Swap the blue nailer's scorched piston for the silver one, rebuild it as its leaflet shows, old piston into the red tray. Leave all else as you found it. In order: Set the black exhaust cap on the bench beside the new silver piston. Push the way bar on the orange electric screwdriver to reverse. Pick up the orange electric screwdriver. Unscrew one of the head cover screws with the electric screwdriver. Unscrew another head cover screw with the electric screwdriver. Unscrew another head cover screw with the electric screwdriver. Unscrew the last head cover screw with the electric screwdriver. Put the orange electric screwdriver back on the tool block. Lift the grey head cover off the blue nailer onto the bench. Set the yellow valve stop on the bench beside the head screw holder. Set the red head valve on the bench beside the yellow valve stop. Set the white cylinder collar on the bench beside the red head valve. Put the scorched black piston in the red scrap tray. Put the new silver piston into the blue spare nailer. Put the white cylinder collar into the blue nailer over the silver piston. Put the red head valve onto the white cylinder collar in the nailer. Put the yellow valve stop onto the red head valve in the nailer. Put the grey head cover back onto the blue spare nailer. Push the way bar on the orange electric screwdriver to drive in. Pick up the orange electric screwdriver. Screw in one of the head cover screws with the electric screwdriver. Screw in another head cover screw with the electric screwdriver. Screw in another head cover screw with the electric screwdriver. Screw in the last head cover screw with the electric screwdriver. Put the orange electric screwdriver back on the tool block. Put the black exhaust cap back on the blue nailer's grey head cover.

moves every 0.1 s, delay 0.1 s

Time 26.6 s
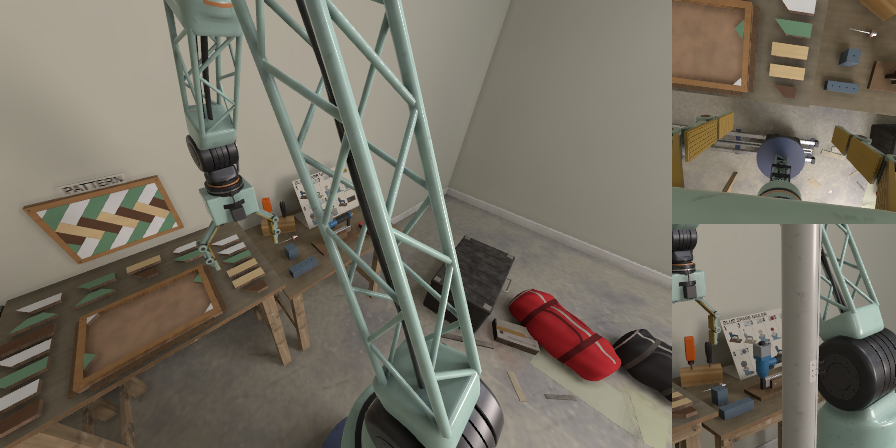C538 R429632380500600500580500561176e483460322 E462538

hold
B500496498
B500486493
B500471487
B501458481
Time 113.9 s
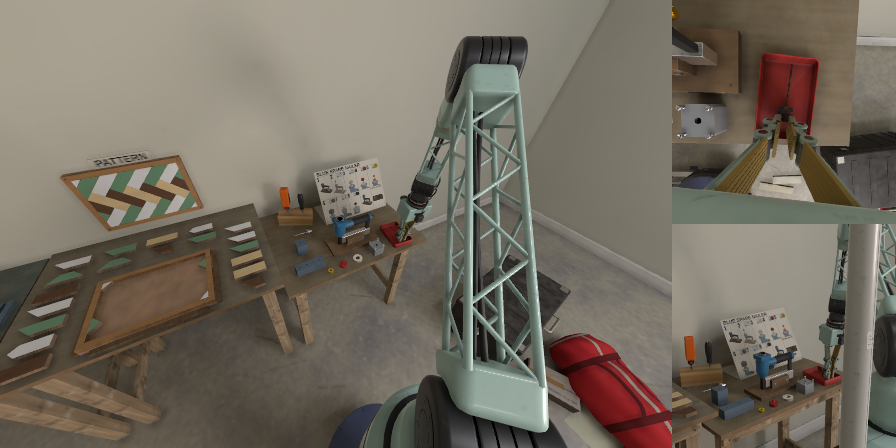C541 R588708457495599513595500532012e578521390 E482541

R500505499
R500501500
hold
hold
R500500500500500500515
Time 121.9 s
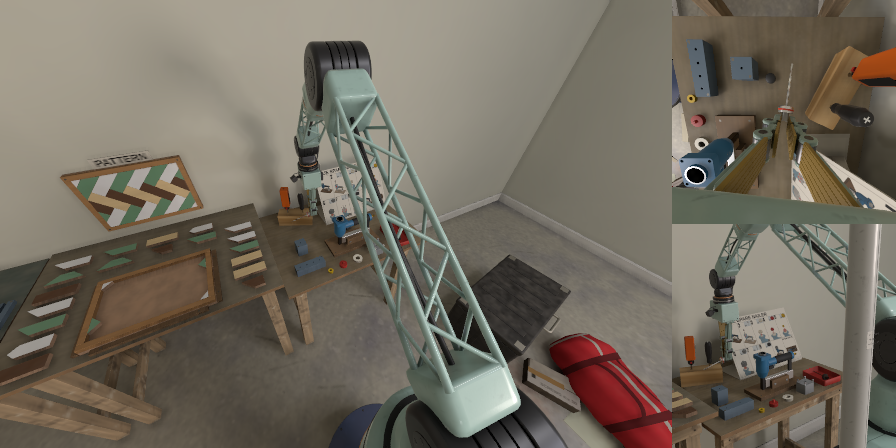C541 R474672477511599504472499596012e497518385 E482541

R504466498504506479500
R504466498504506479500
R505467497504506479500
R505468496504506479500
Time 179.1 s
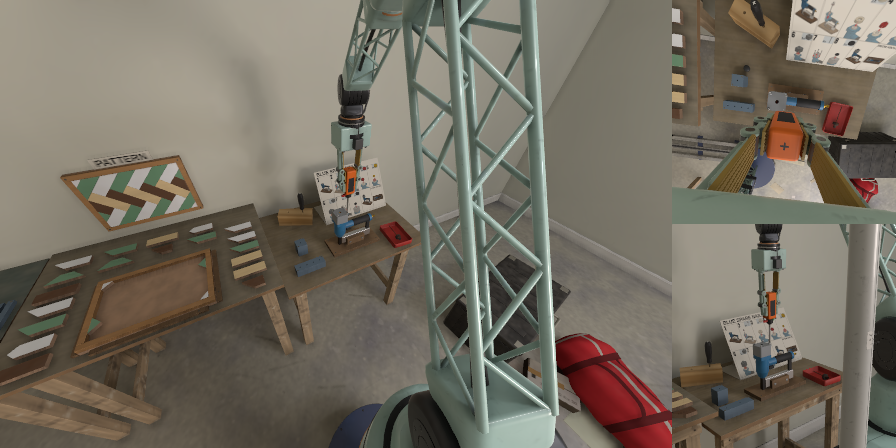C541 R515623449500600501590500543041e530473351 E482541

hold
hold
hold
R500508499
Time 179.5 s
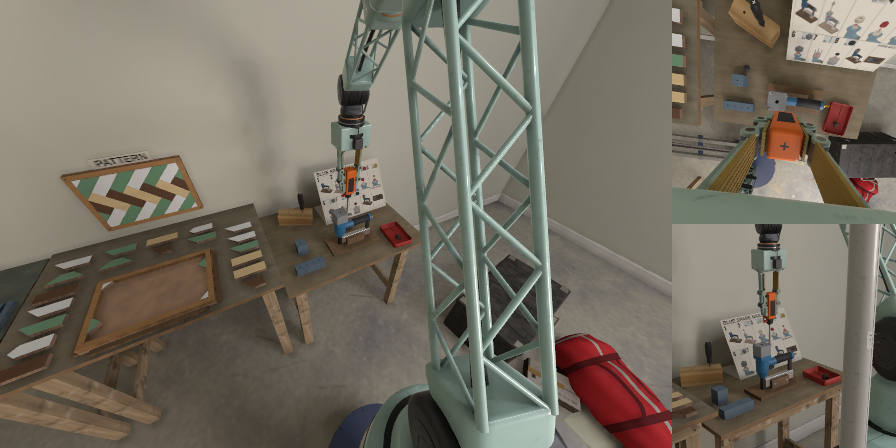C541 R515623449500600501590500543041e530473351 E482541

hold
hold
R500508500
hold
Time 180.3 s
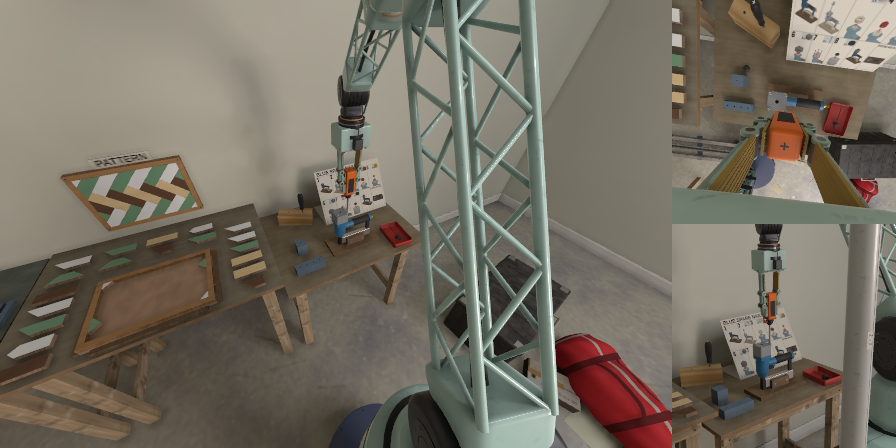C541 R515623449500600501590500543041e530473351 E482541

hold
hold
hold
hold
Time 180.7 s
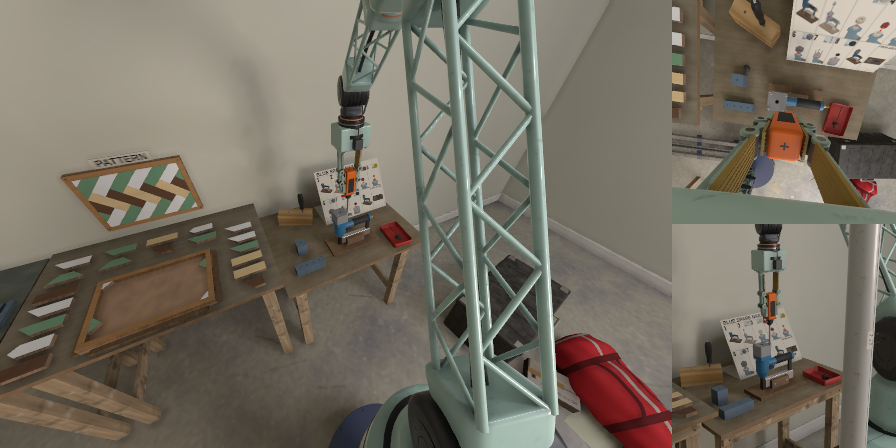C541 R515623449500600501590499544041e530474351 E482541

hold
R501508500
hold
hold
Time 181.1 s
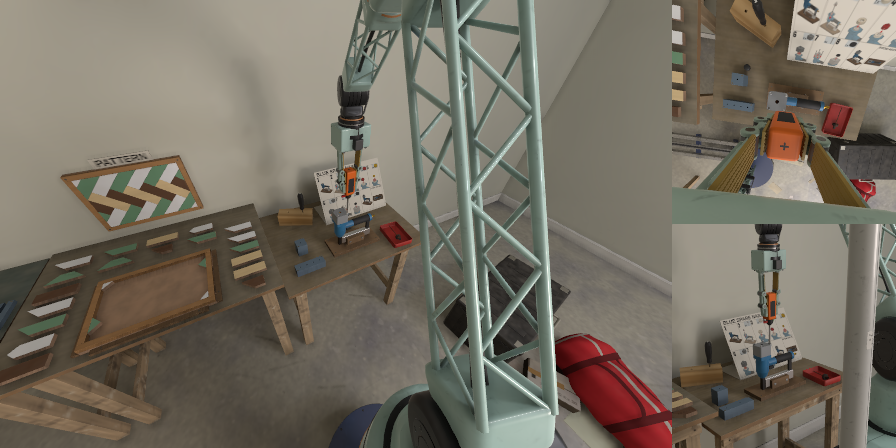C541 R515623449500600501589500545041e530474351 E482541

hold
R500509499
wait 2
R500504500
R500499500
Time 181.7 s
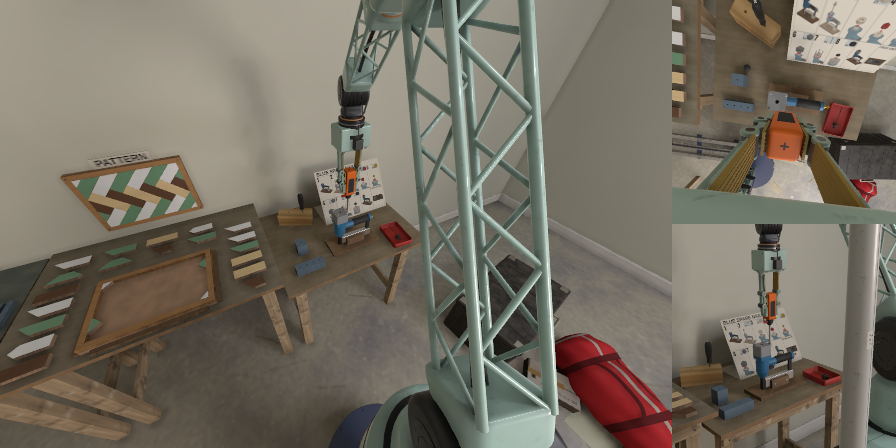C541 R515623449500600501590500544041e530473351 E482541

R500493500
R500486500
R500480500
R499476501
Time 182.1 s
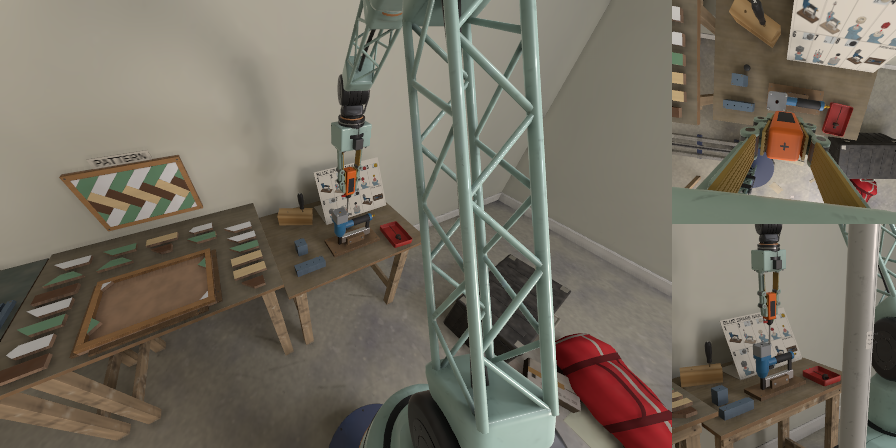C542 R515623449500600501590500544041e530473350 E482541

R497475506
R495492511
R491504519
R489502523
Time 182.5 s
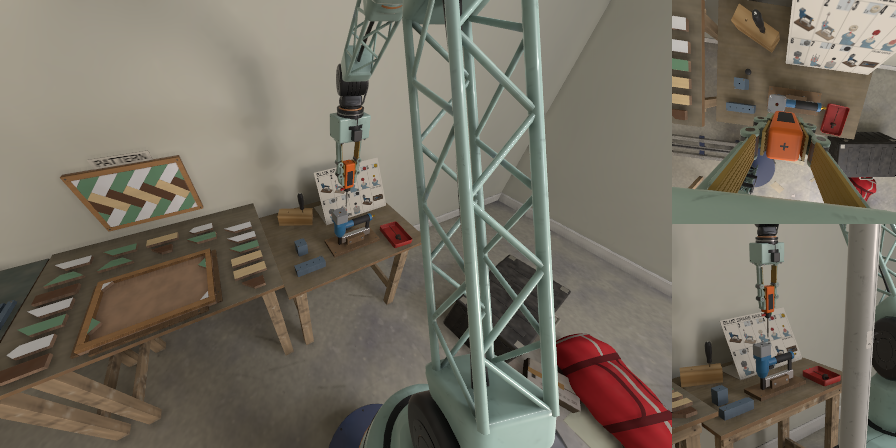C541 R513617454500600500590500543041e529474352 E482541

R490504520
R494508512
R497505504
hold
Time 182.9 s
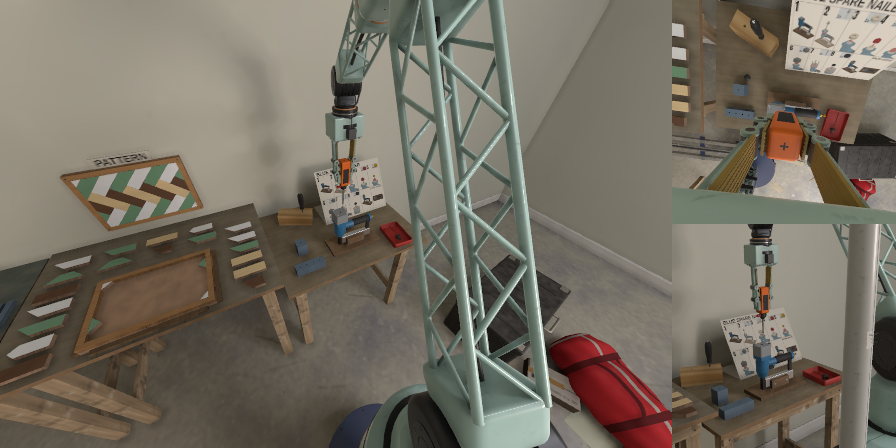C541 R510619460500600500590500543041e527479357 E482541

hold
hold
R501503499
R501506499
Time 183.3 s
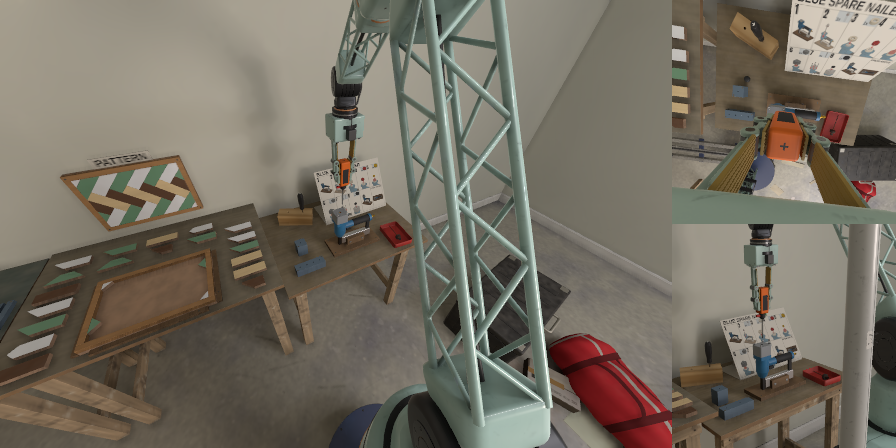C541 R510620460500600501590500543041e527478357 E482541

R500507499
R500507499
R500508499
R500508499
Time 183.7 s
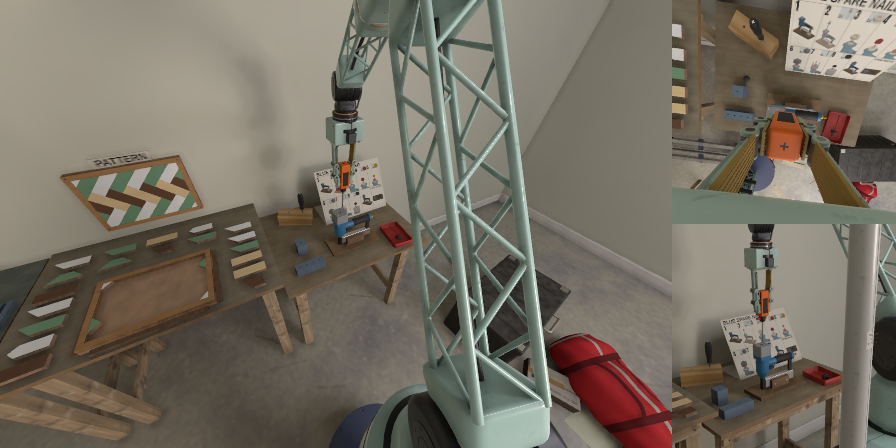C541 R510622460499600501590500543041e527479358 E482541

R500509500
R500509500
hold
hold
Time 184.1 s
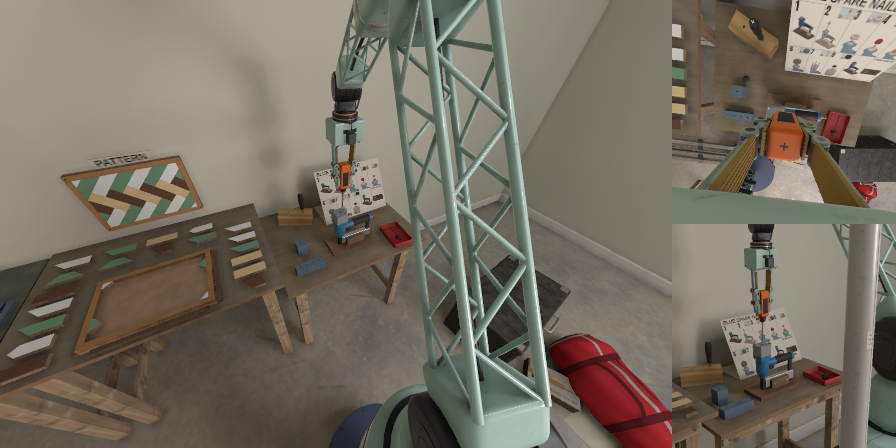C541 R510622460500600502590500543041e527479358 E482541

hold
hold
hold
hold
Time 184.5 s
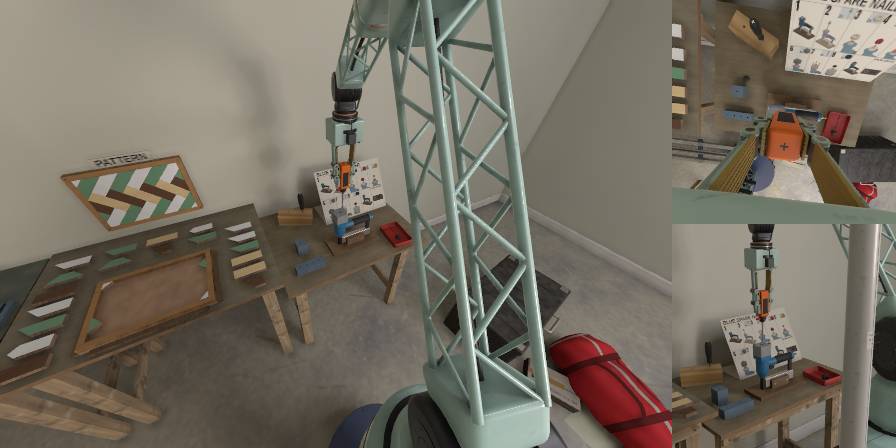C541 R510623460499600501590500543041e527479358 E482541

hold
hold
hold
hold
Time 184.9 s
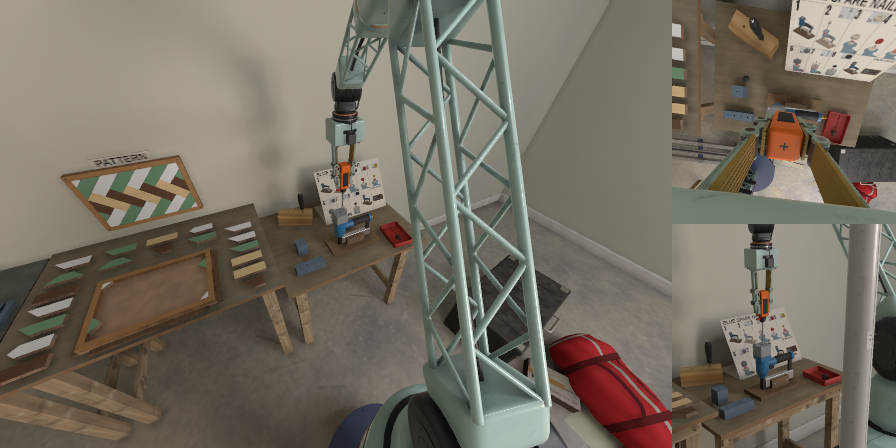C541 R510623460499600501590500543041e527479358 E482541

hold
R500508500
hold
hold
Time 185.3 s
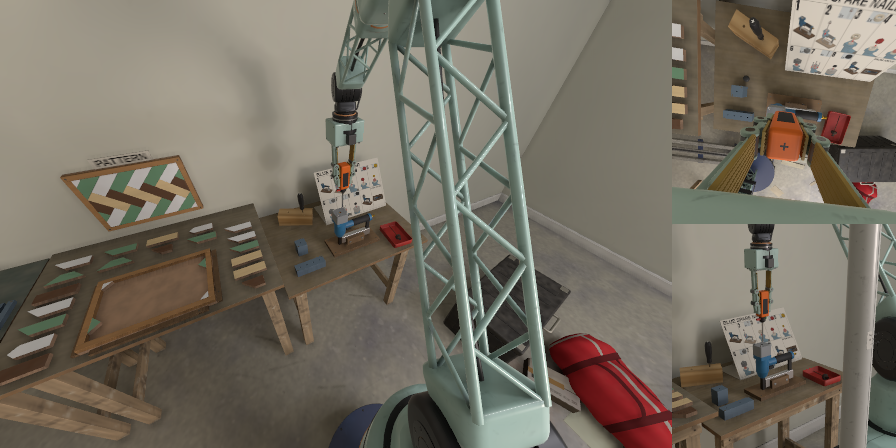C541 R510623460499600501590500543041e527479358 E482541

R500508499
hold
hold
hold
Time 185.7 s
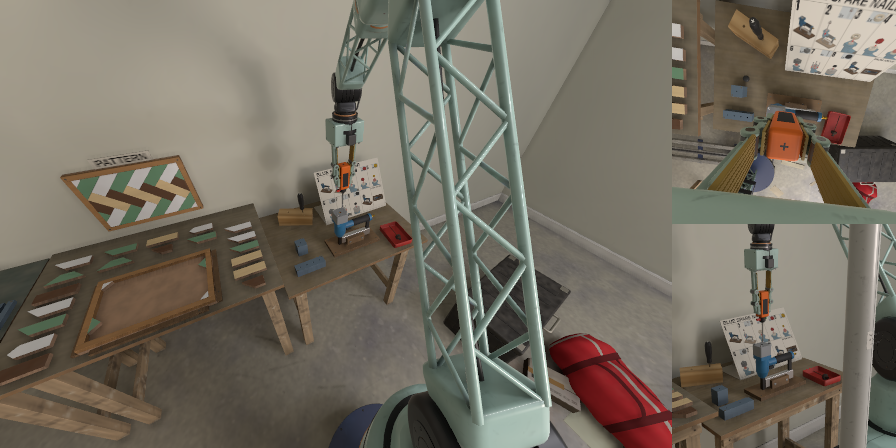C541 R510623460500600502590500543041e527479358 E482541

hold
R500508500
hold
hold
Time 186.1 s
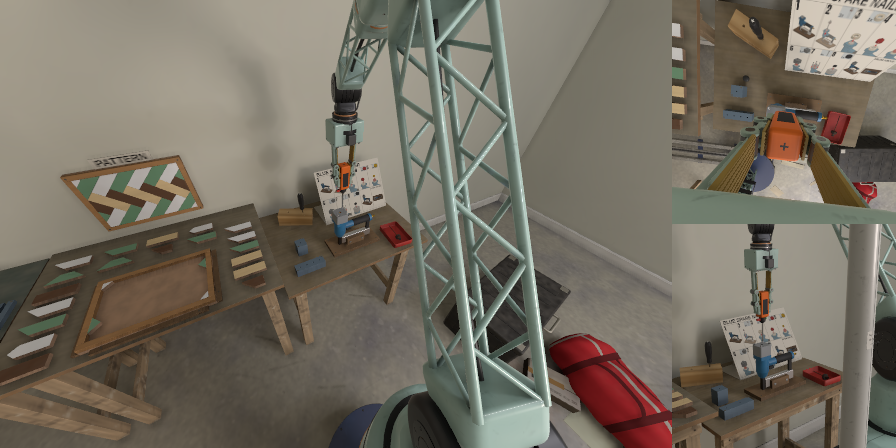C541 R510623460500600501590500543041e527479358 E482541

hold
hold
R500508499
hold
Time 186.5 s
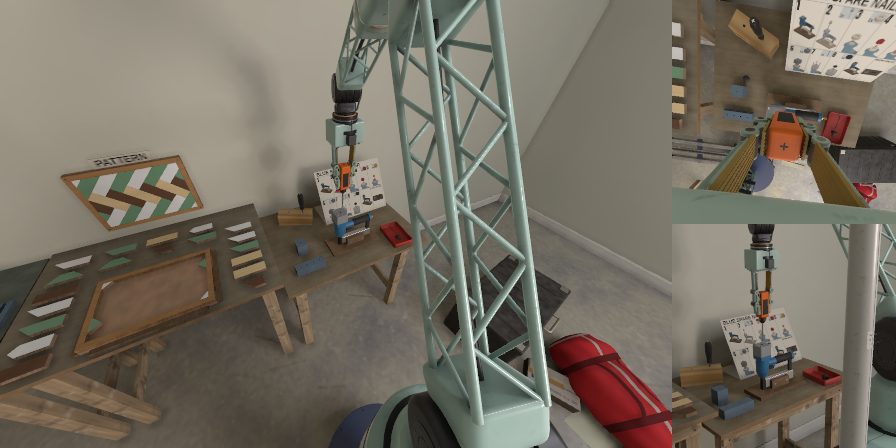C541 R510623460500600501590500544041e527479358 E482541

hold
R501508500
hold
hold
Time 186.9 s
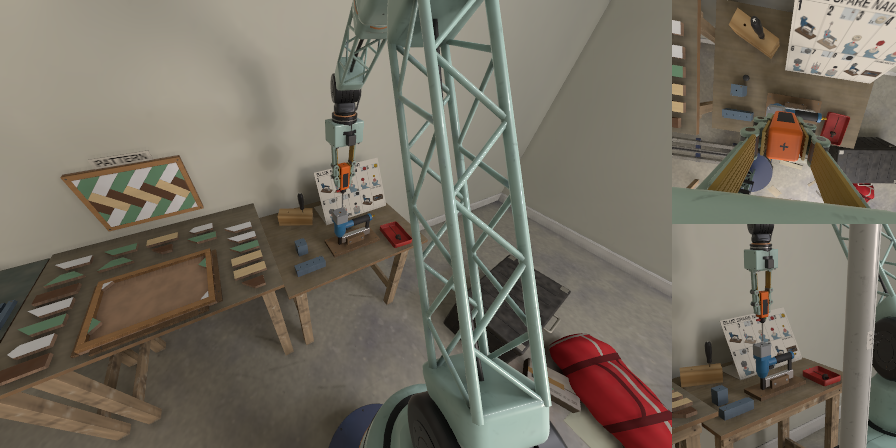C541 R510623460500600501589499545041e527479358 E482541

hold
R500504500
R500499500
R499492500
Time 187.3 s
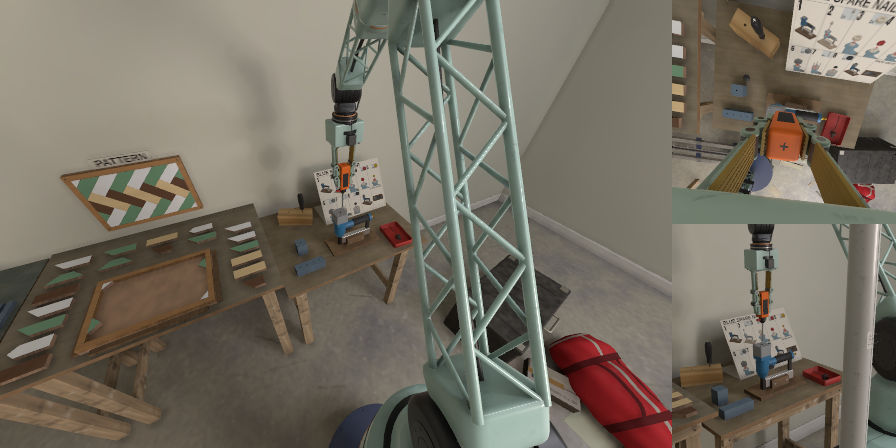C541 R510623459500600501589500545041e527479358 E482541

R499486500
R499480500
R499476498
R497475492
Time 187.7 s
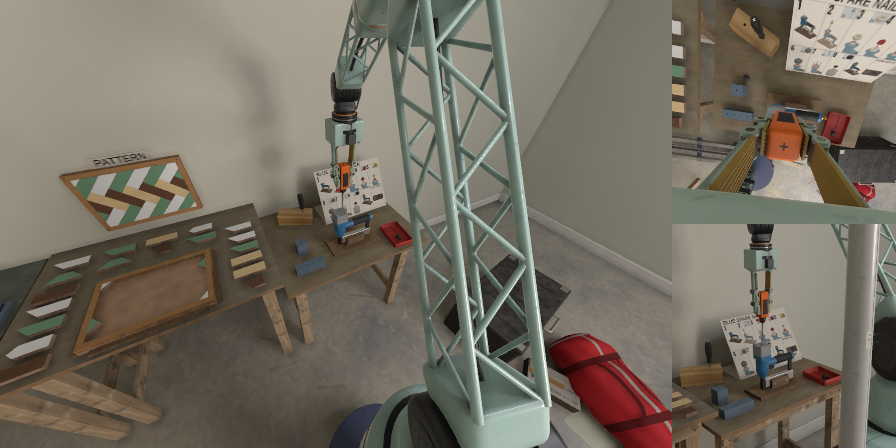C542 R509620459500600500590500543041e527478356 E482541

R495487482
R492504472
R490502465
R491502470
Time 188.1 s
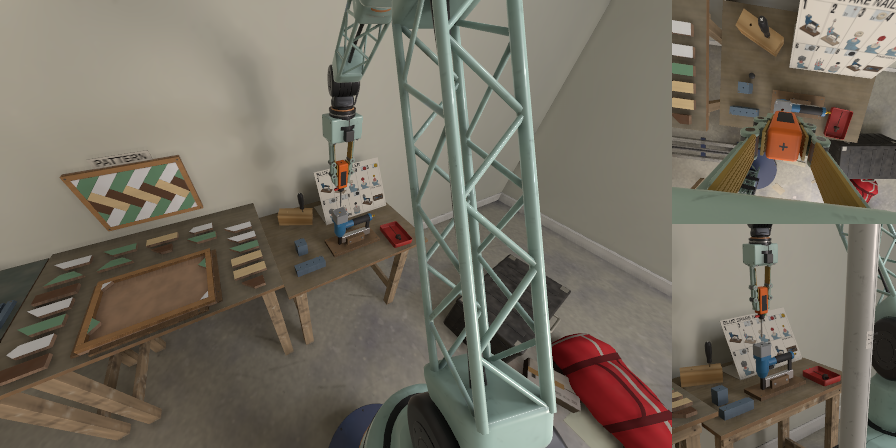C541 R505617447500600502590499543041e526472348 E482541

R494506481
R498506492
hold
R500500500
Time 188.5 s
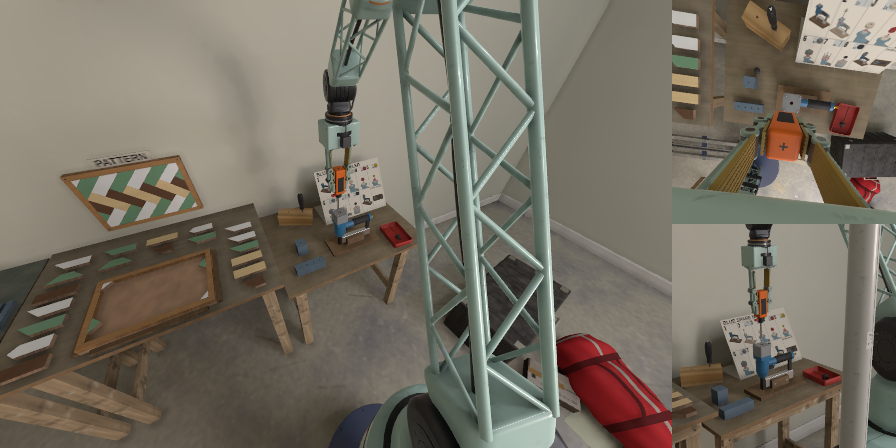C541 R504619444500600501590500543041e525471346 E482541

hold
R500500500
R500502500
R499505499
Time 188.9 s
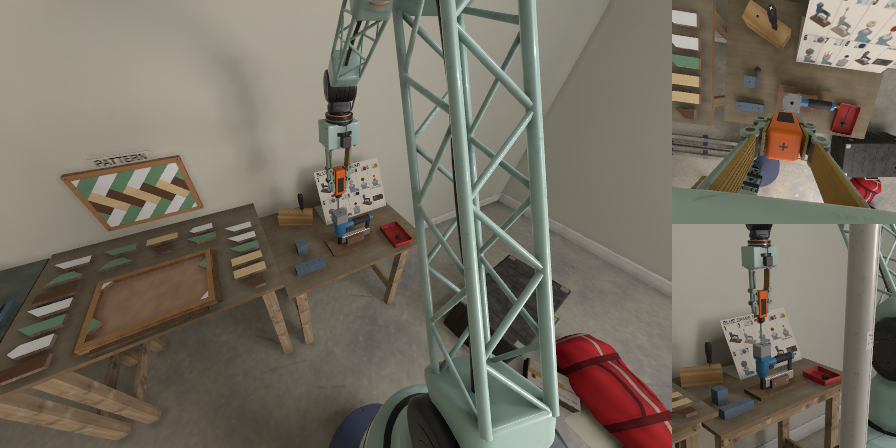C541 R504620444500600501590500543041e525471347 E482541

R499506499
R499507500
R500508499
R500508499
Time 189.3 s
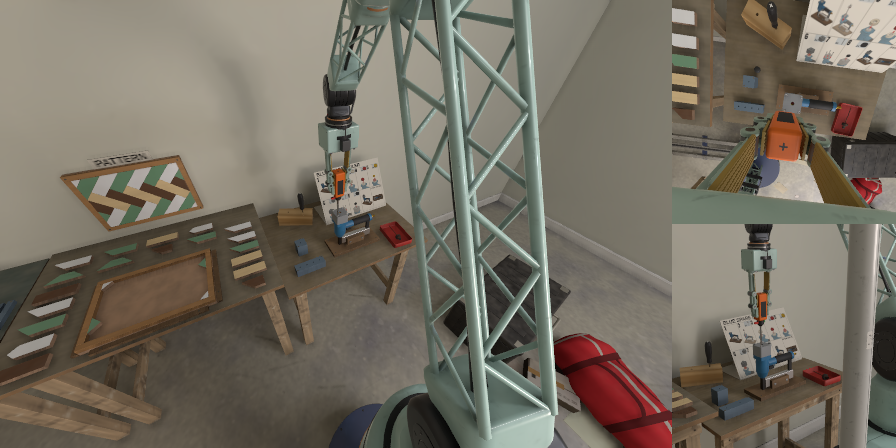C541 R504622444500600501590500543041e525472348 E482541

R500509499
hold
hold
hold
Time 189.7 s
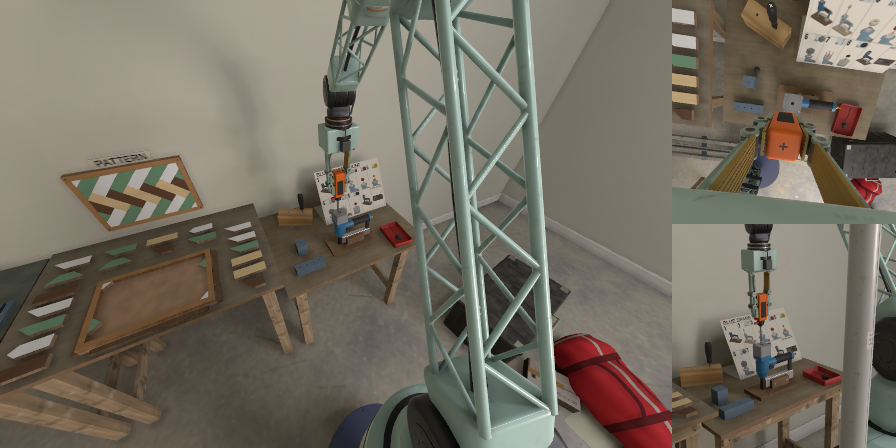C541 R504622444500600501590500543041e525472348 E482541

hold
hold
hold
hold
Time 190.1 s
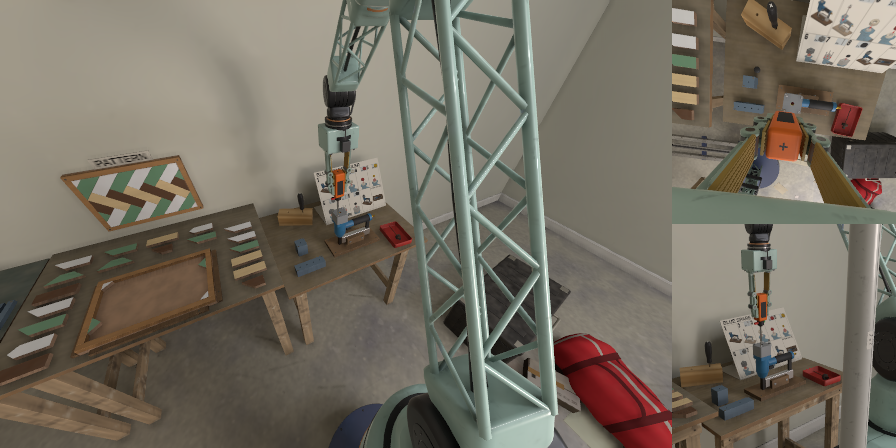C541 R504623444500600501590500543041e525472348 E482541

hold
R500508499
hold
hold
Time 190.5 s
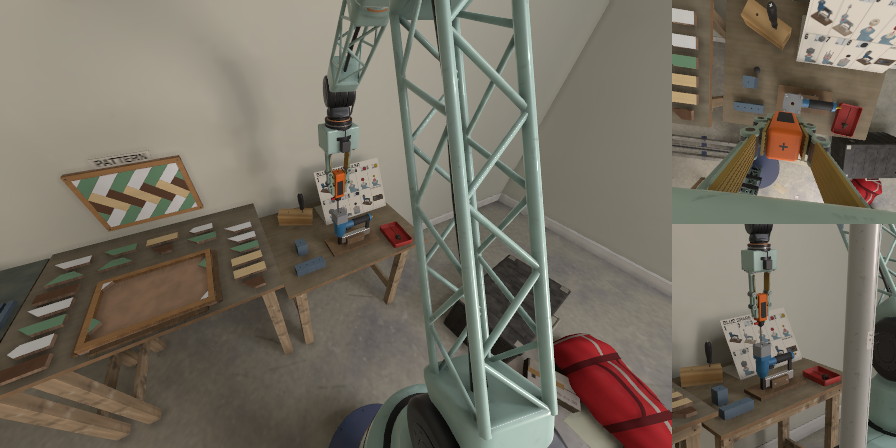C541 R504623444500600502590499543041e525471348 E482541

R500508500
hold
hold
hold
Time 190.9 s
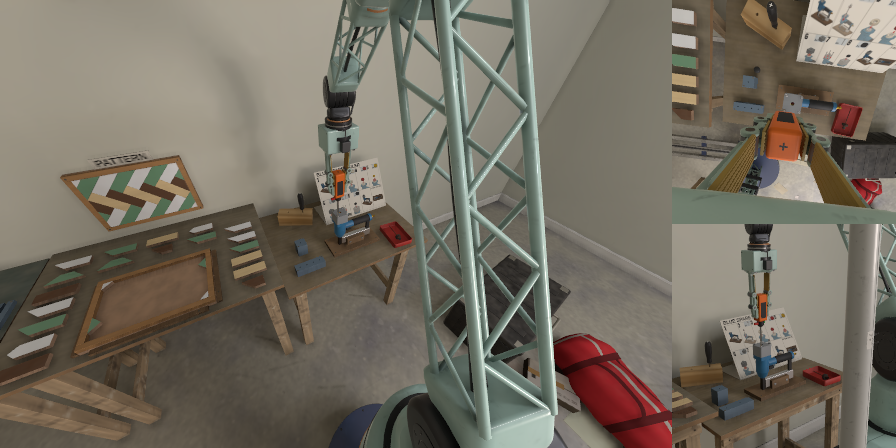C541 R504623444500600501590500543041e525472348 E482541

R500508499
hold
R500508500
R500508500
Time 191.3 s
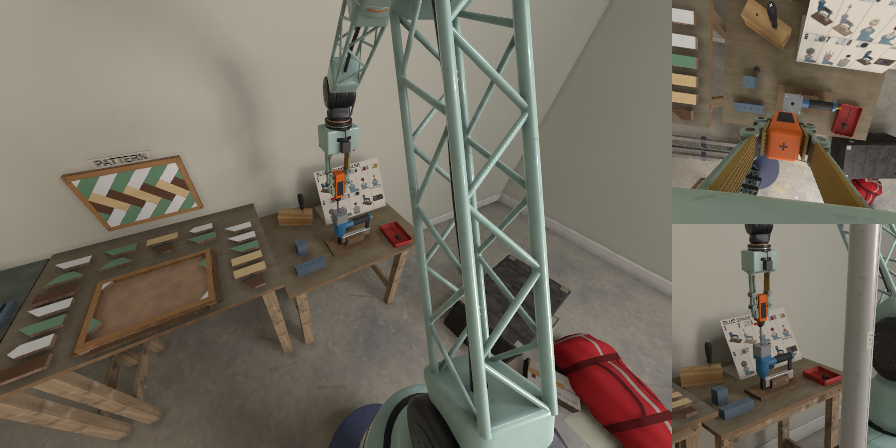C541 R504623444500600501590499543041e525472348 E482541

hold
hold
R500508499
hold
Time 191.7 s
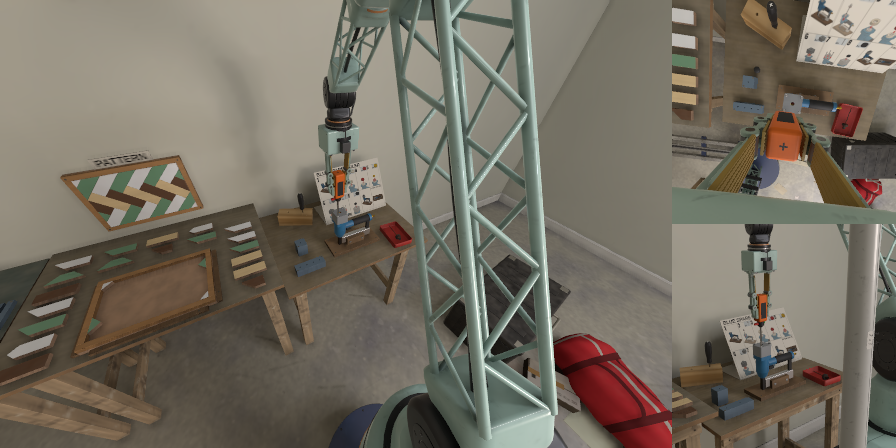C541 R504623444500600501590500543041e525472348 E482541

R500508500
hold
hold
hold
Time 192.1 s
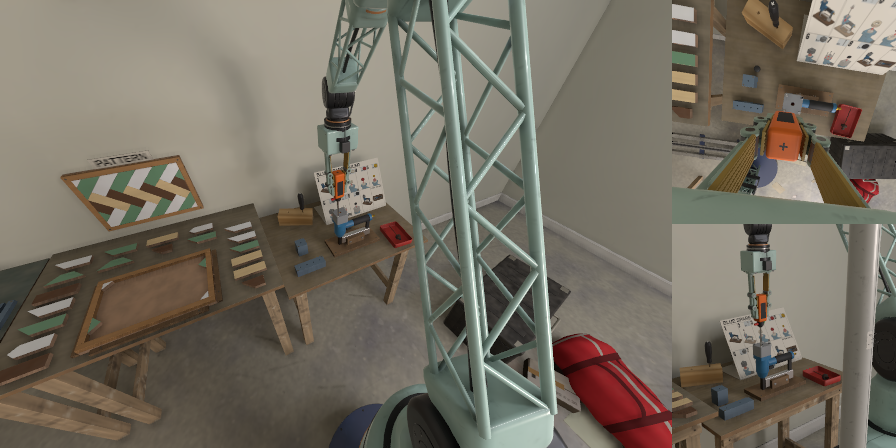C541 R504623444500600501589499545041e524472348 E482541

hold
hold
R500502500
R500495500
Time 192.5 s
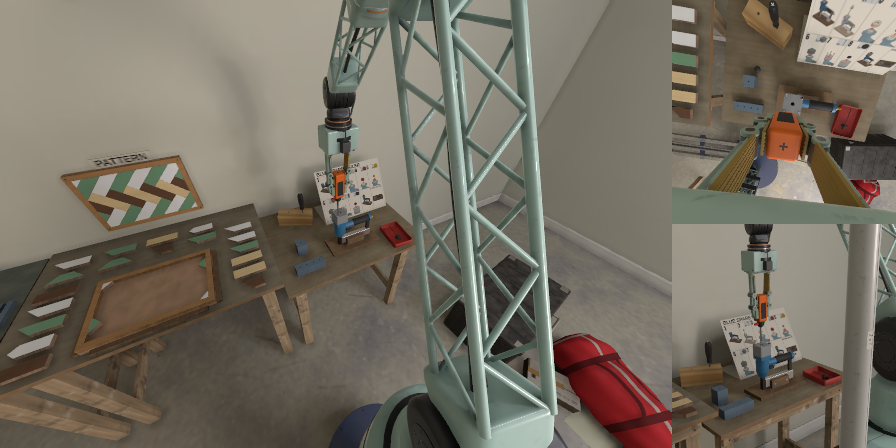C541 R504623444500600501590500544041e525472348 E482541

R499484500
R497473502499501501500
R487467510499496501500
R477471519500490500500
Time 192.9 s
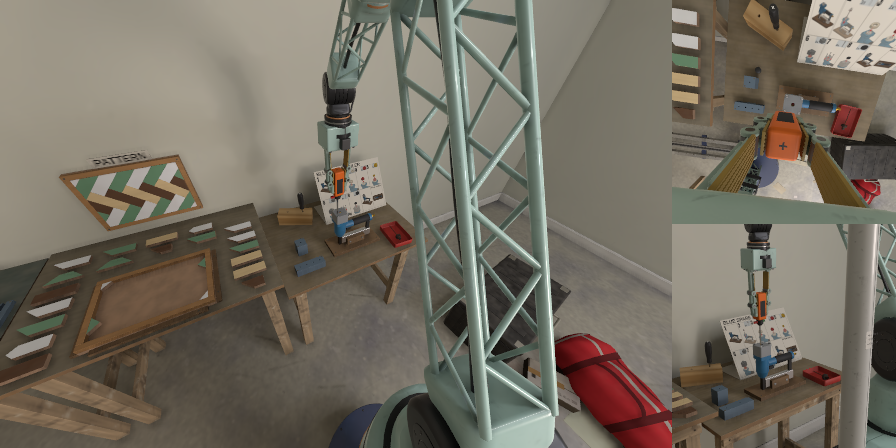C541 R500614447499600501588501548041e524471347 E482541

R466495529500485499500
R461501532499482499500
R459499533501481500500
R458501533502482501500
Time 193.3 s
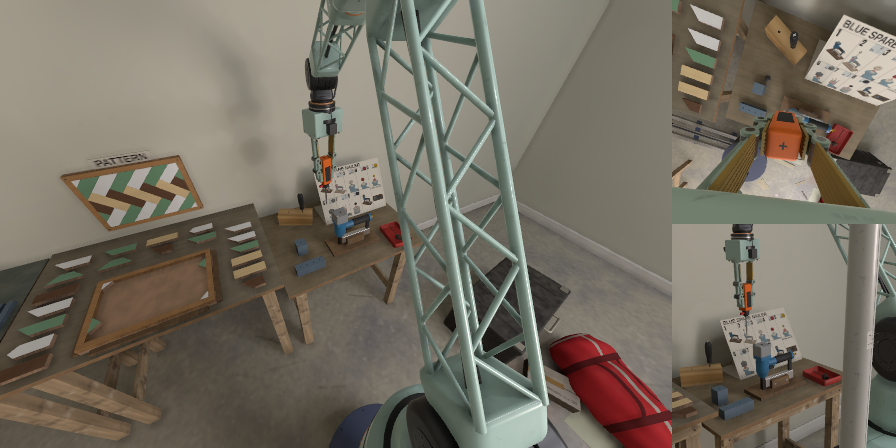C541 R484614460501600499572500569041e516480356 E482541

R459500533502482502500
R459500534502481502500
R459500534501481502500
R458501533502481501500
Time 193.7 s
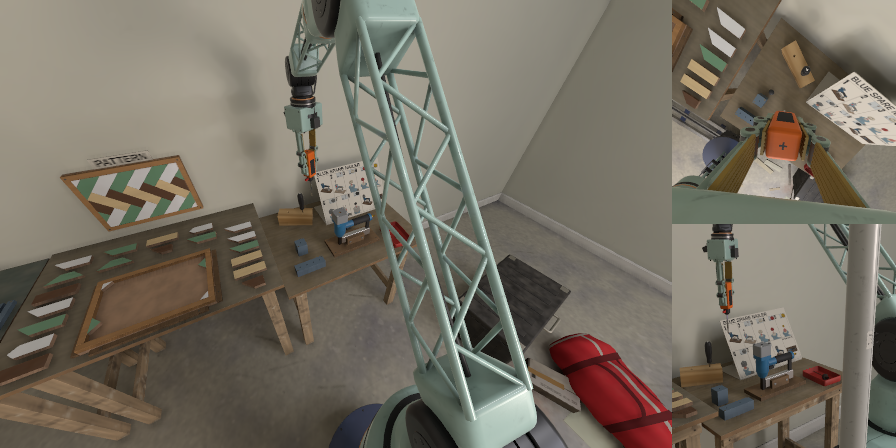C541 R469613473500600498553501585041e506494368 E482541

R459501534502482501500
R459501533502482501500
R461503532502481501500
R464507530502481502500
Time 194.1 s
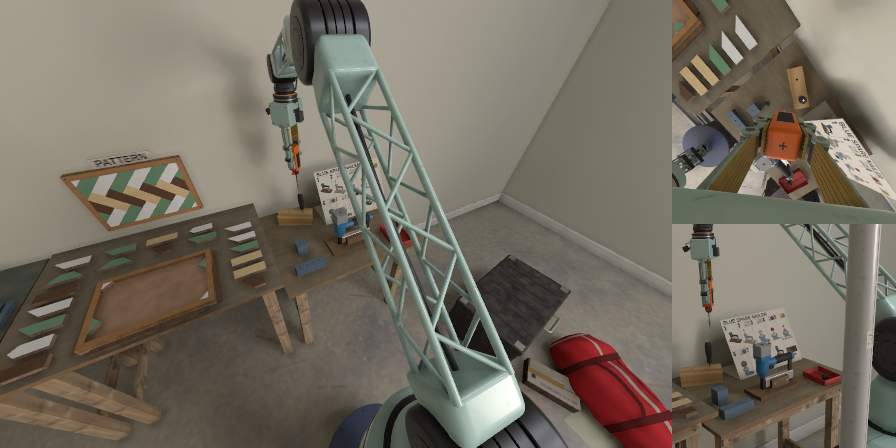C541 R452614487501600499528501596041e495513380 E482541

R468511527501482502500
R471517525501482501500
R474526522502486501500
R477535520502492501500
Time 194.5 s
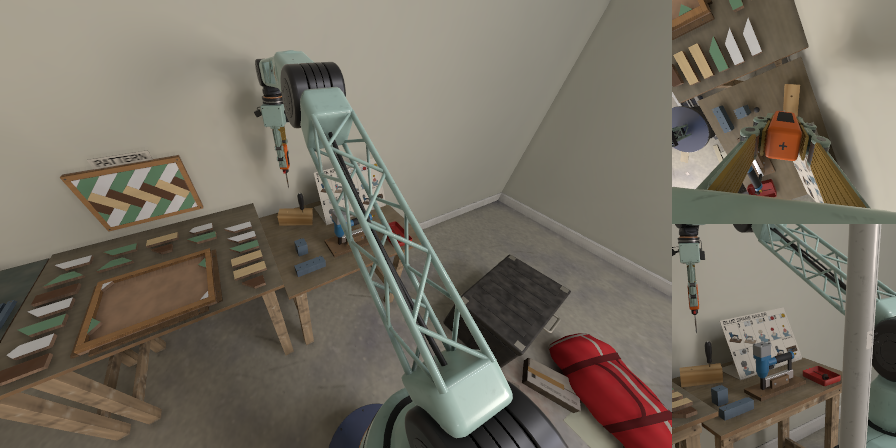C541 R440621498501600499503501600041e486536390 E482541

R482544515501496501500
R488550510
R494550505
R498544503
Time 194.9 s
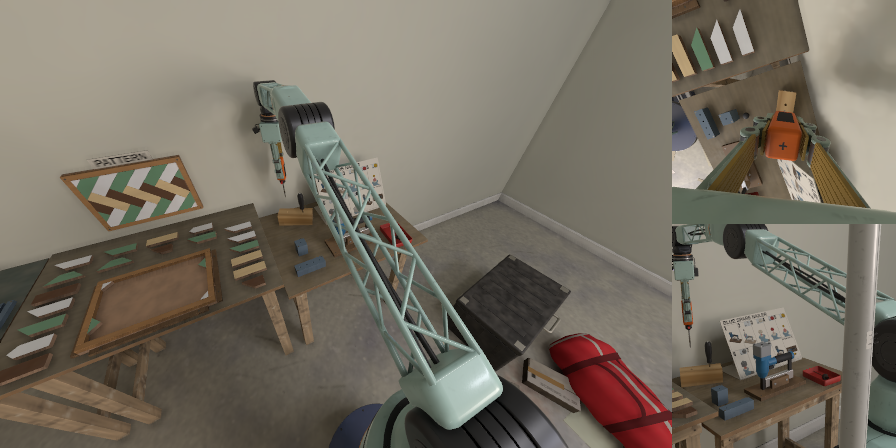C541 R434641502501600499499501600041e482553395 E482541

R500534501
R500522500
R500508500
hold
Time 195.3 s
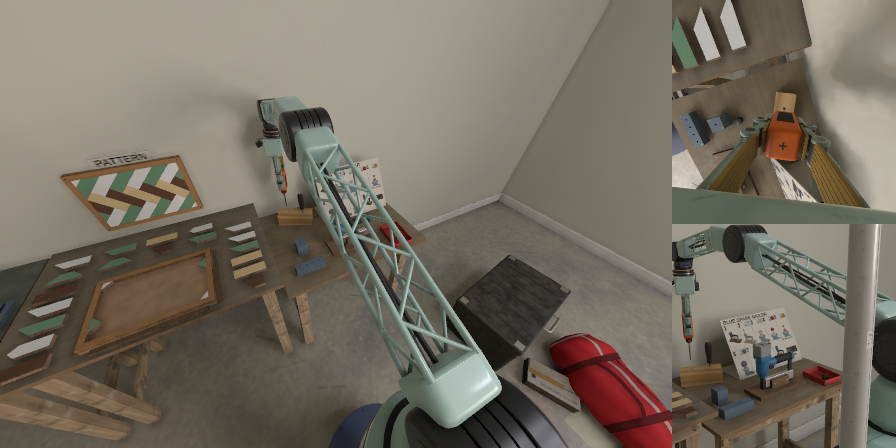C541 R434652503500600500499500600041e482554396 E482541

R501498500
hold
hold
hold
